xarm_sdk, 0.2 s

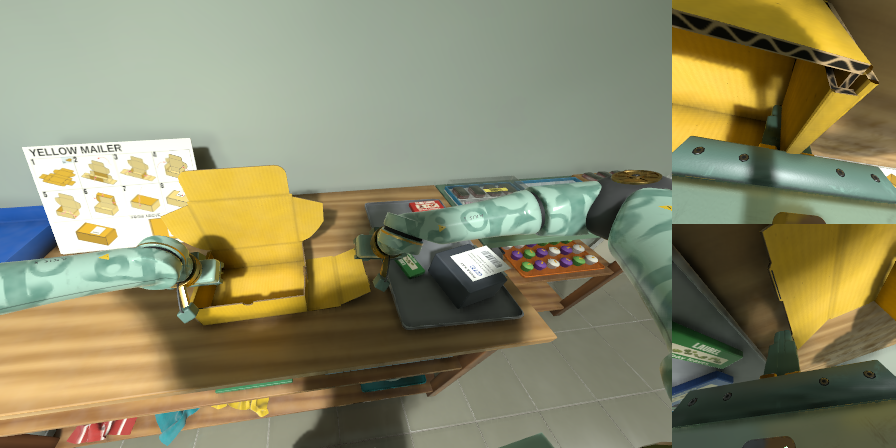R 530 -180 46, 48 10 -87, 10 98 17, 0. L 557 220 22, 43 -3 -90, 8 100 0, 9. Base. Head -13 42. Camera 173 -18 516, 72 -16 -68, -22 -98 0
right.set_servo_cartesian([530.3, -180.4, 46.5, 169.2, 27.7, 169.1])
right.set_gripper_position(0)
left.set_servo_cartesian([557.4, 219.8, 22.2, 179.8, 25.2, 175.5])
left.set_gripper_position(69)
base.move(0.0, 0.0, 0.0)
head.move(-12.6, 42.5)

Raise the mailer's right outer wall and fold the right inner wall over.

right.set_servo_cartesian([529.3, -178.6, 41.0, 160.9, 22.3, 168.1])
right.set_gripper_position(2)
left.set_servo_cartesian([558.0, 216.6, 18.8, 180.4, 25.7, 175.8])
left.set_gripper_position(0)
